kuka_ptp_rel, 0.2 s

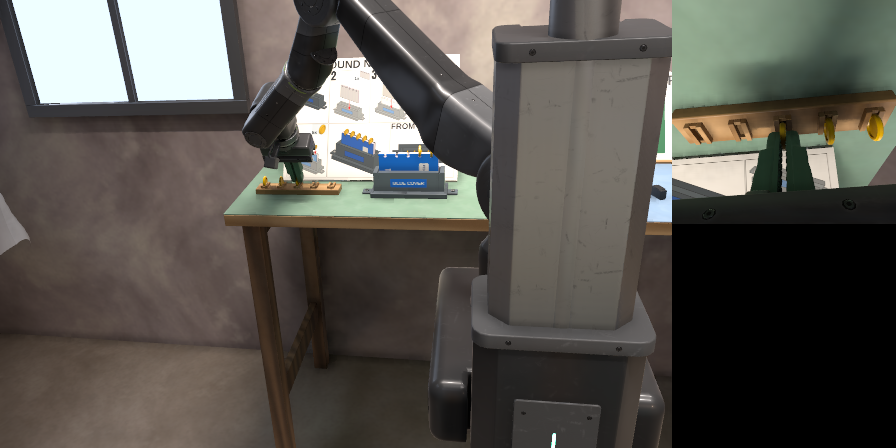R joints -52 65 63 -37 40 79, 605 480 41, 48 -1 -88, 1 100 0, 4. Torso joints 464. Base. Camera -708 88 551, 88 21 -42, 20 -98 -7

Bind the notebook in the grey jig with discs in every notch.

PTP_REL {A1 0.47, A2 -3.06, A3 1.48, A4 1.17, A5 1.05, A6 -1.90}
GRIP(0.0)
